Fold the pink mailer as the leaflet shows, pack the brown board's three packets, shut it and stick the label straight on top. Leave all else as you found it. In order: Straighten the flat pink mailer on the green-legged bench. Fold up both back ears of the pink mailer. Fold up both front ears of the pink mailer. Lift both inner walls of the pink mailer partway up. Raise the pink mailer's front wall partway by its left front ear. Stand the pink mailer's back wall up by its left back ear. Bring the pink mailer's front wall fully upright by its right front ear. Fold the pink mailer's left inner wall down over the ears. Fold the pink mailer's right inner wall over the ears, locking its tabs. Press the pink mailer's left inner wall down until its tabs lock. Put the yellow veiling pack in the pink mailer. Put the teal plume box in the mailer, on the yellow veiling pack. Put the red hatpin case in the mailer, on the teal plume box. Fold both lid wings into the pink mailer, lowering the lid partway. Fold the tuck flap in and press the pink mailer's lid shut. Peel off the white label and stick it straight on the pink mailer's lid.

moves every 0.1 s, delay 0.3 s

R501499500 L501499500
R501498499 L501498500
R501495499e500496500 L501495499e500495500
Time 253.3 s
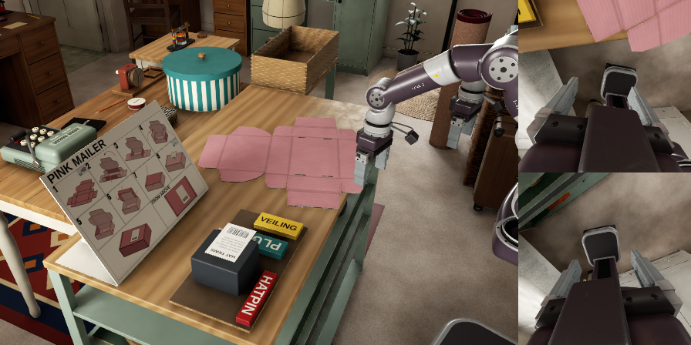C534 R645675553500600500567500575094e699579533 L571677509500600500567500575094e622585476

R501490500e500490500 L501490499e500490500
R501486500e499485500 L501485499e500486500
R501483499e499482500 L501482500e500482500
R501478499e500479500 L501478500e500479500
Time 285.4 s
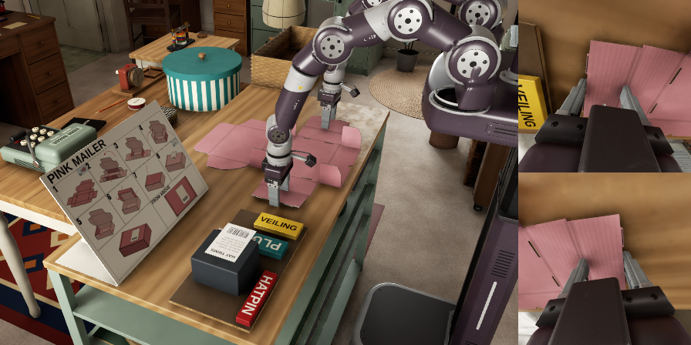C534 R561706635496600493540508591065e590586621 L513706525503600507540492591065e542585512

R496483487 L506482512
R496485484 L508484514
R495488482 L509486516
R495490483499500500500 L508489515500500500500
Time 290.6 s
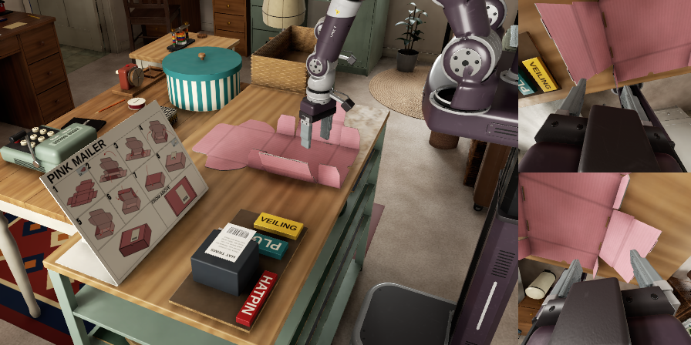C534 R548669605500600500484500599090e587554595 L540669538499600500580501560066e564546523

R478539449492464509500e487518492 L531529494499539499500e506524508
R479538451492466508500e485519491 L528528494500537500500e513526503
R484528462494475506500e485520492 L522521495500528500500e515521498
R491517476496485504500 L515513497500517500500
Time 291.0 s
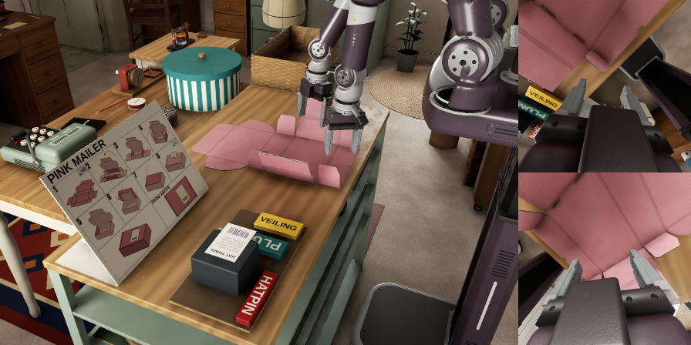C534 R539682583493599489427502568090e578567585 L559678534500600500600500497066e570553527

R495508488497493503500 L509506498500508500500
R498503496498498502500 L505502499
L502500500
R501500501500500500500 L501500500500500500500
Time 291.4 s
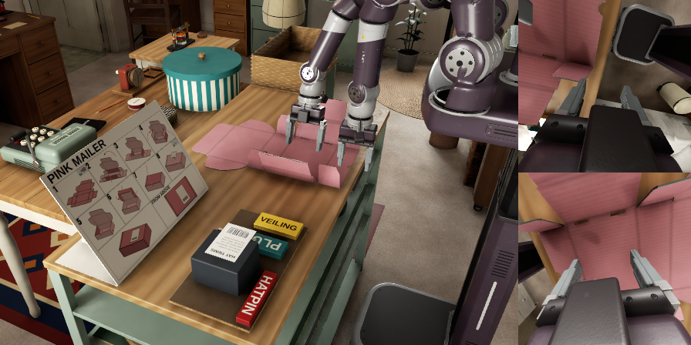C534 R533692570491598479409501542090e573575581 L566686533500600500593500462066e574559526

R501499500
hold
R500500499499500501500 L501501500500500500460
R498509495495500503500 L500510500500500500460
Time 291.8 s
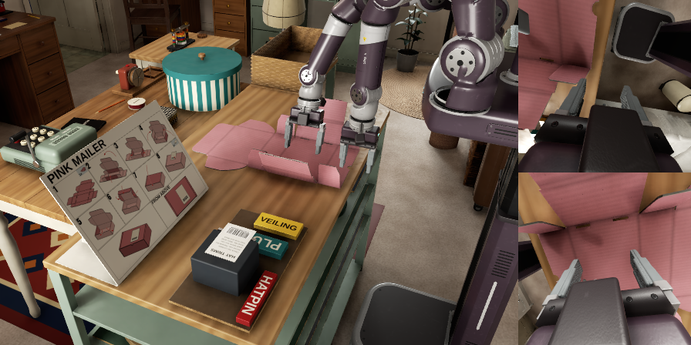C534 R532693569491597478408500539090e573576581 L567686533500600500592500460066e575559526

R496518490491500504500 L499521501500500501460
R495522487488500505500 L498526501500500501473
R495520487488501506500 L497525502
R497517492 L494523503
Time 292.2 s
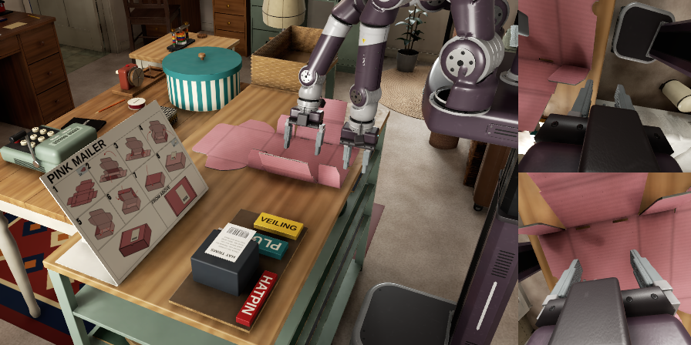C534 R532694568489596475408500539090e573578581 L567688533500600500592500460028e574561527

R500514497497500502500 L491519504
R500510499 L489511505
R500508499 L490504505
L492496503
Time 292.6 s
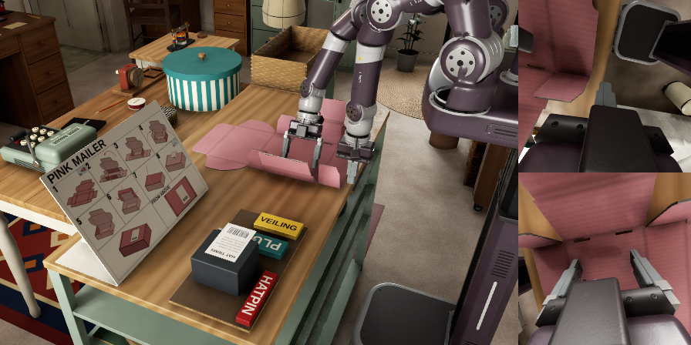C534 R529704563483591462408500540090e573591583 L564701534500600500592500460000e572575527

L492489503
L490480504
L487474506
L479472510
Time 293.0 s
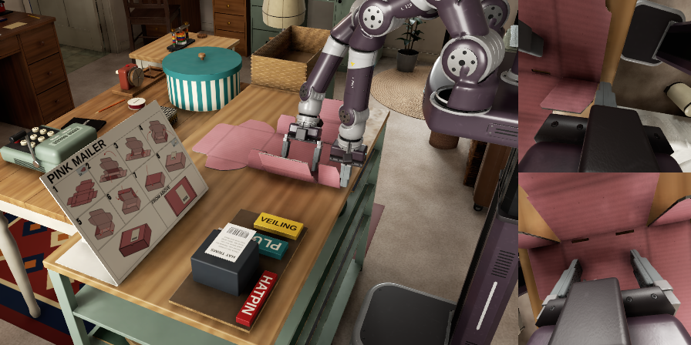C534 R529705563483590461408500539091e573593584 L561702535499600500592501460000e569575529

L471473513
R501507498 L465480516
L462488517
L461499517
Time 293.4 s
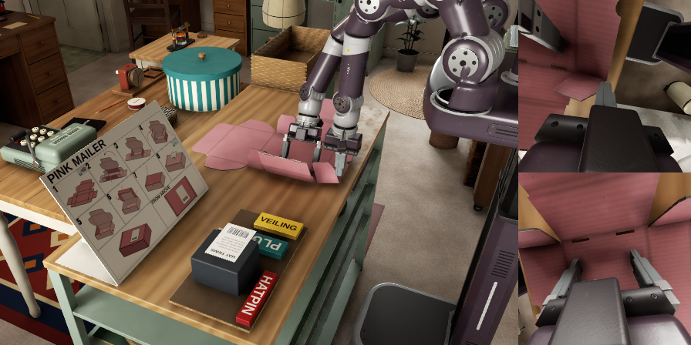C534 R529705563483590461408500540090e573593584 L554691538500600500592500460000e565564530

L462506516
L458499518501500501500
L452486521502500503500
L447483524505500507500
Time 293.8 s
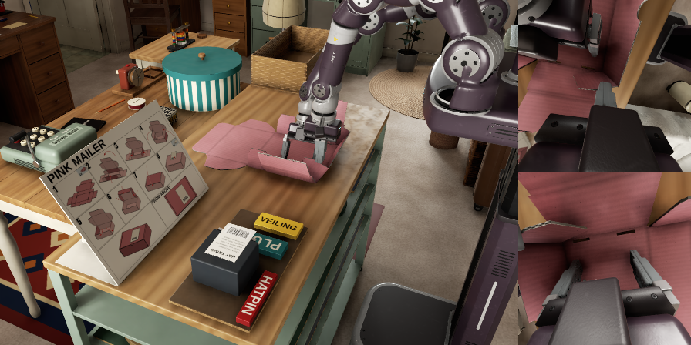C534 R529705563483590461408500540090e573593584 L539688545500600500592500460000e559567530

L444488525507499512500
L442493525509499516500
L440495526510500517500
L443504524509500514500
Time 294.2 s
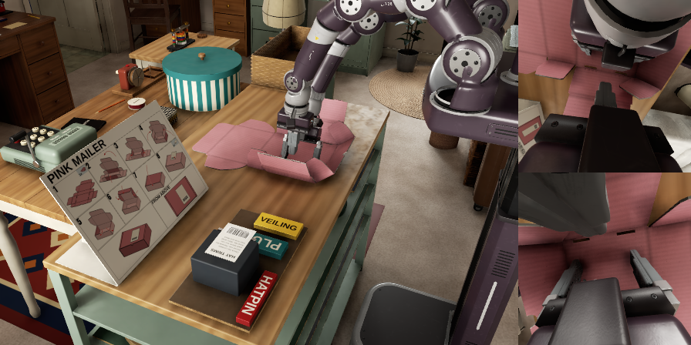C534 R529705563483590461408500540090e573592584 L518684554494600504592508461000e554570530

L447514522506500510500
L461517516503500506500
L477513510
L489508505
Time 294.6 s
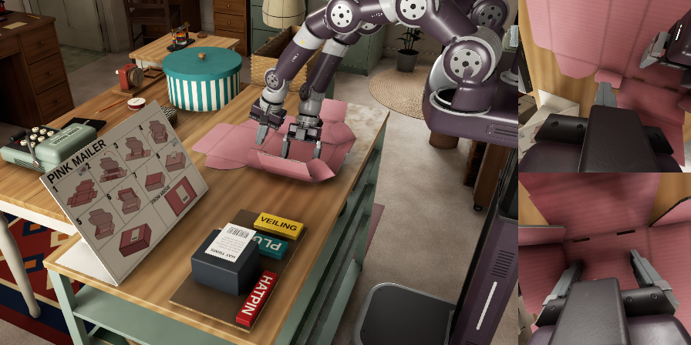C534 R529705563483591461408500540090e573592584 L493685565474595516588530463000e548582531

L496504502
L499501500
hold
hold
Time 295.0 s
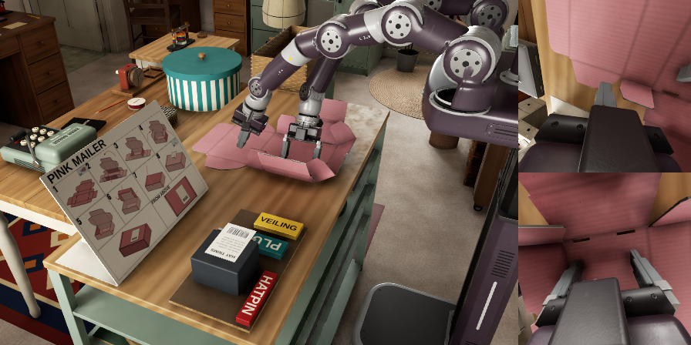C534 R529705563483590461408500540090e573592584 L483690569471594517587534464000e546591532

hold
hold
hold
L500500500
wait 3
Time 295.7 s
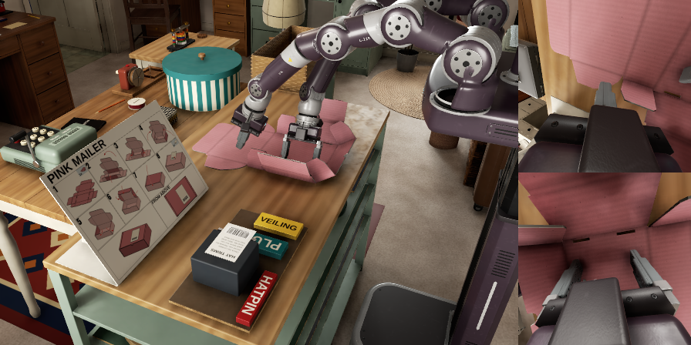C534 R529705563483590461408500540090e573592584 L483690569470594518587534464000e546591532

L503516498
L506531497
L506530497
L504518498
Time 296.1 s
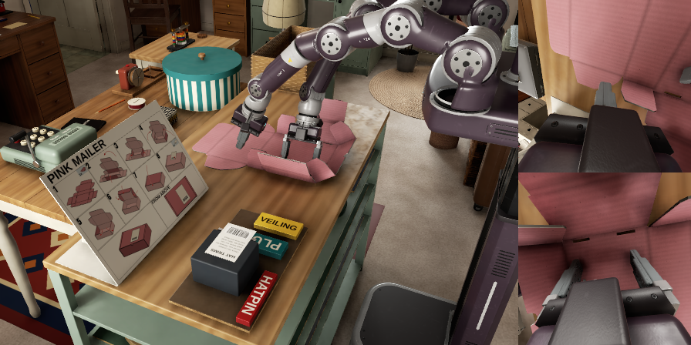C534 R529705563483590461408500540090e573592584 L483691569470594518587534464000e546591532

L506508497
L510503495
L512495494
L515486493499500497500
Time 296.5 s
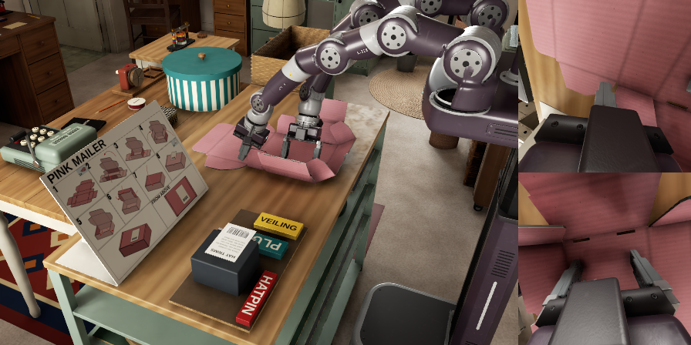C534 R529705563483590461408500540090e573592584 L485701568470594518586535464000e547600531

L520478491
L524473489499500497500
L530475486498500497500
L534482484498501496500
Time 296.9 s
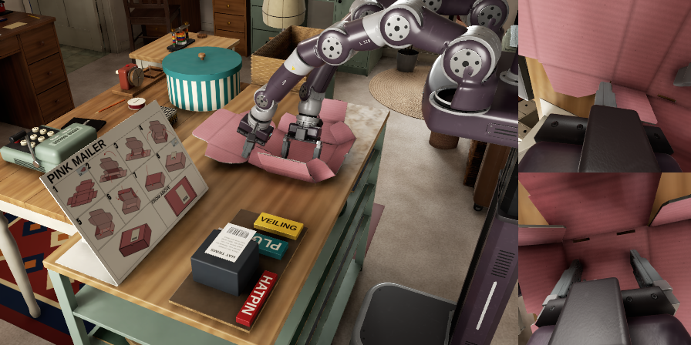C534 R529705563483590461408500540090e573592584 L490695566471594518587534464000e548590531

L537491483498501496500
L536500484498500496500
L532507486498500496500
L525512488
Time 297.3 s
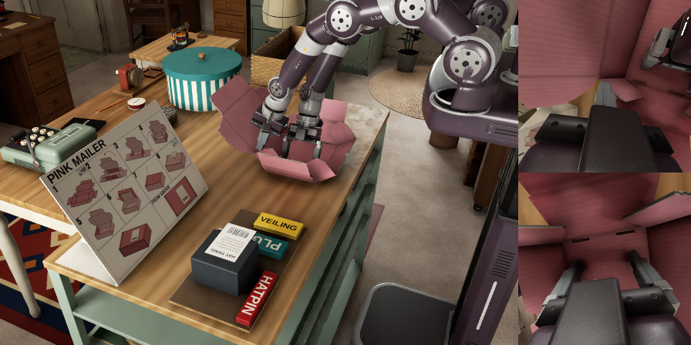C534 R529705563483590461408500540090e573592584 L501687561474595516588530463000e551577530

L515512493499500498500
L506510497
L501507499
hold
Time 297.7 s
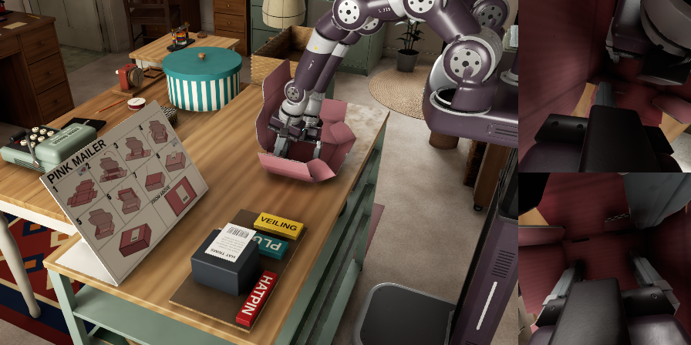C534 R529705563483590461408500540090e573592584 L513690556477596515589527462000e555573529

L500506499
hold
R502505500501500500486
R506496509505501499500
R510486521510501497500
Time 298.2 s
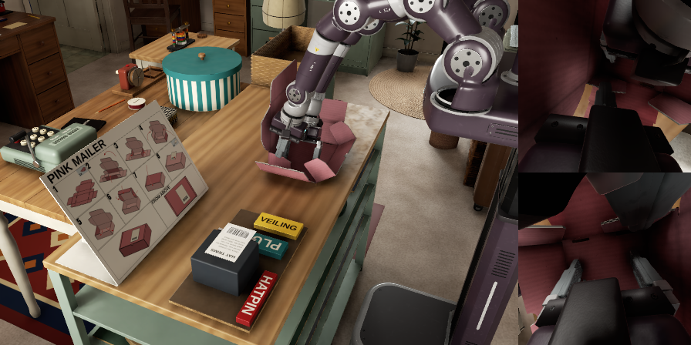C534 R529705563483590461408500540090e573593584 L514690556478596514589526462000e555573529

R515471532514500494500
R520462539517500492500
R522458543519501492500
R524460543518501492500
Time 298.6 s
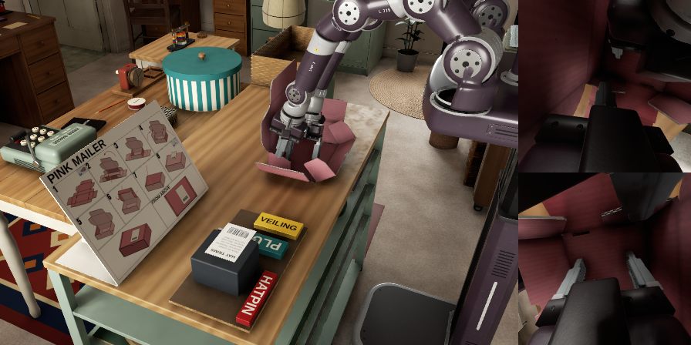C534 R532701569486594469408500540076e573583585 L514690556478596514589526462000e555573529

R533467537514500493500
R543476531510500495500
R552485523506500497500
R555494517
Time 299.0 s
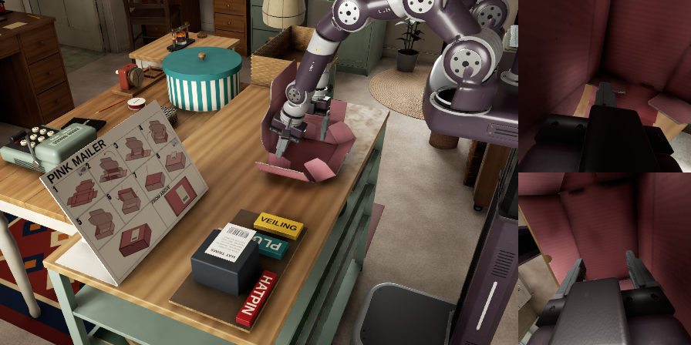C534 R542684586496600493409499541076e576563587 L514690556478596514589526462000e555573529

R547511513
R536526510
R520529505
R505522502
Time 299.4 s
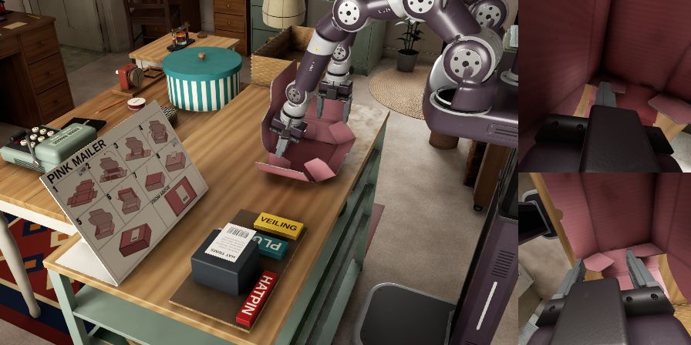C534 R563680596499600500409499540076e581556593 L514690556478596514589526462000e555573529

R494512503
R490507505
R482500509
R474494512
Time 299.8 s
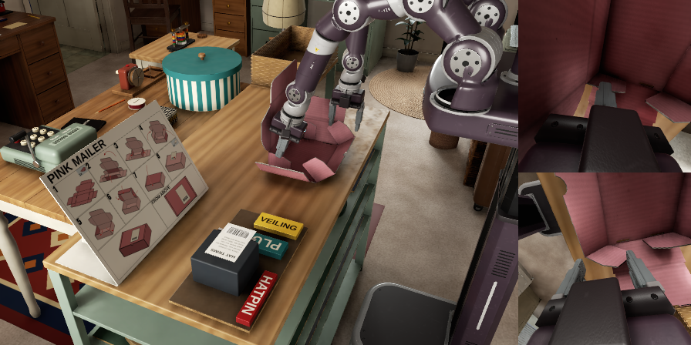C534 R568689599497600501409497540077e579562596 L514690556478596514589526462000e555573529

R467493514
R468499513
R473505511
R480507509
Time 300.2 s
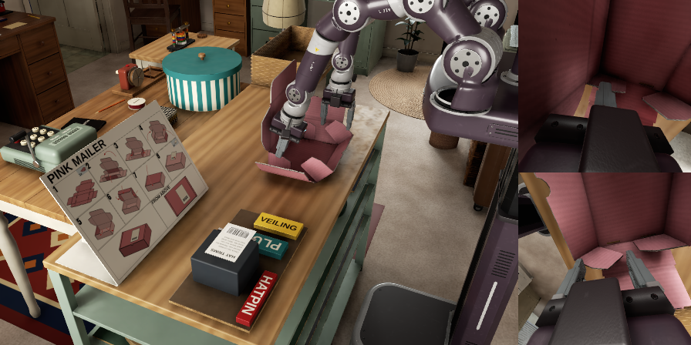C534 R559688603500600500409500540076e579564598 L514690556478596514589526462000e555573529

R489507505
R496505502
R500504500
hold
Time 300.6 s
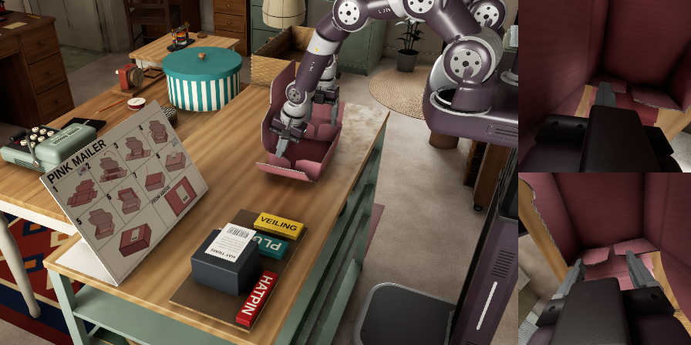C534 R549689607501600499409501540076e577569599 L514690556478596514589526462000e555573529

hold
hold
L504491497500499499540
L508475494499496498540
L511464492499484495534
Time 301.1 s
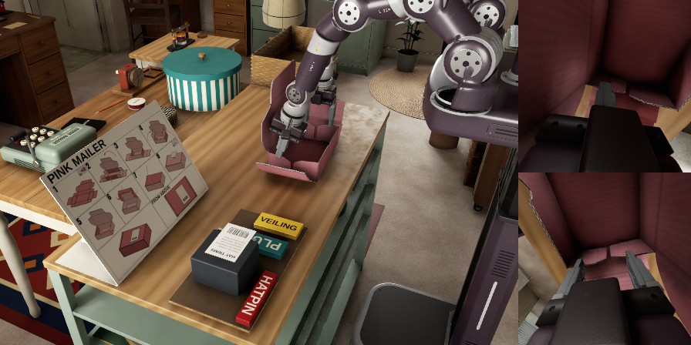C534 R549690607501600499409501540076e577569599 L514690556478596514589526462000e555573529

L515464489498471490500
L514471487497464487500
L511478486497462487500
L504484484498462489500
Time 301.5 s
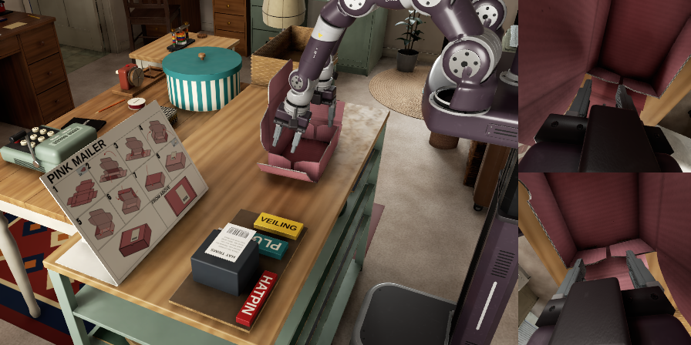C534 R548690607500600500408500540076e577569599 L519678552484598509597518483046e558561528

L498488482499461491500
L490492479500460495500
L485496476500460498500
L482498474500460499500
